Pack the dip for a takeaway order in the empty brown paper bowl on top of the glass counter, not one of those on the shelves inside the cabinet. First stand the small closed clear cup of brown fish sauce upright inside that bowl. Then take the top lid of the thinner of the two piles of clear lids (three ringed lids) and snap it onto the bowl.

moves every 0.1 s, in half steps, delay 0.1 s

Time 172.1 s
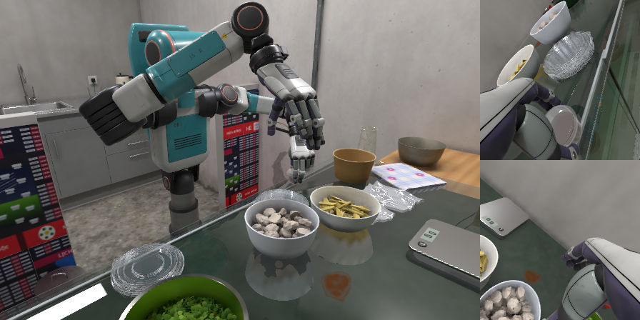C521 R525541383500600500567500426093t515490622i521603619m504605623r487605619l472601598e436531392 L546603474500600500496500600052t515488622i524418623m506423623r491469579l482468571e555566579

R497500501 Lt499500500m500501500
Lt500494499i500501500m500502499r500500498l501500499
R497498501 Lt500490499i500503500m500503499r500501496l502501496
Lt500492499r500501496
L500498500i499503500m500505499r500501496l502501496
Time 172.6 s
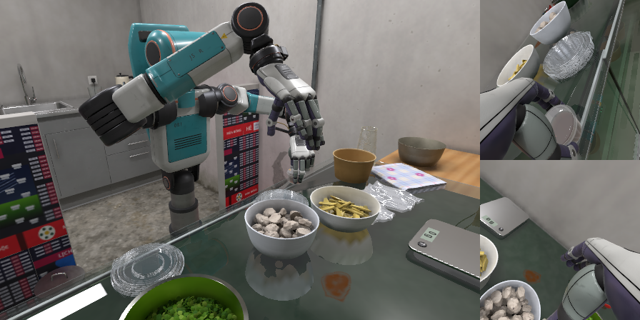C521 R525541383500600500567500426093t515490622i521603619m504605623r487605619l472601598e435531392 L546603474500600500496500600050t515486622i524418623m506423623r492469576l483469567e555566579

Lr500501496l501501496
Lr500501496l501501496
Lr500501496l501500497
Li500502500r500501496l501500497
R499490502e506502502 L500490500r500501496e500490500
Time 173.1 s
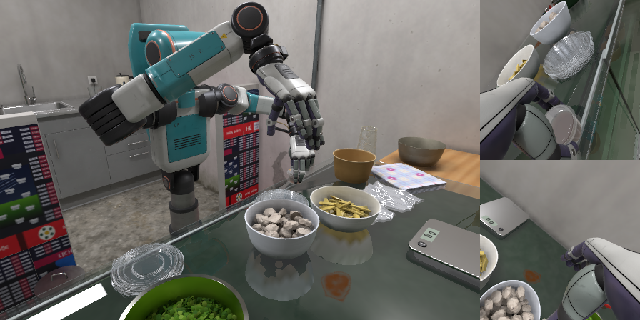C521 R525541383500600500567500426093t515490622i521603619m504605623r487605619l472601598e435531392 L546603474500600500496500600050t515486622i523418623m506424623r492471570l483470562e555566579

R499476502e510498502 L499478502e499480502
R499464502e513488506 L499464502r500500497l500499499e497472501
R499456502e514480507 L499454502e498466499
R499450502e513474509 L500448500e499466497
R499458502e510474507 L500458500r500500497e498470499
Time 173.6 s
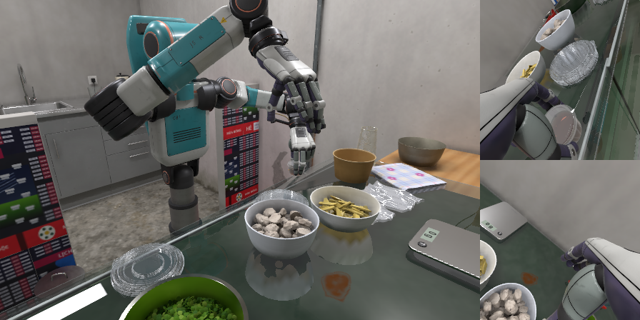C521 R524530383500600500567500426093t515490622i521603619m504605623r487605619l472601598e439527394 L546593474500600500496500600050t515485622i523418623m506424623r492471567l483469559e555558579

R499462502e507474507 L500462500e496468499
R500458500e507470507 L499458502e497464501
R500458500e505470506 L500458500e498464499
R500462500e505472506 L498460499e498466499
R500460500e505470506 L498460499e497464501
